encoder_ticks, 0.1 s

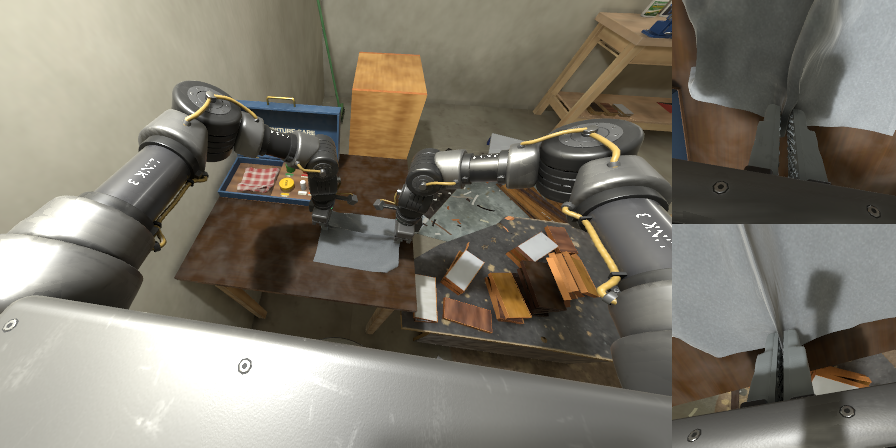R joints 87 14 -118 90 -61 -3 -100, 513 -136 44, 0 0 -100, 100 -8 0, 2. L joints 88 8 -122 82 -58 2 71, 535 105 43, 0 0 -100, -100 9 0, 9. Torso joints 794. Head 8 56. Camera 120 10 677, 55 8 -83, 14 -99 0
3036,2210,705,3070,1350,2013,912,2,3052,2135,660,2983,1387,2072,2853,9,794,2140,2686

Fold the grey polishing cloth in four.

3068,2216,720,3095,1326,2034,927,6,3084,2145,679,3009,1362,2089,2864,5,793,2140,2686
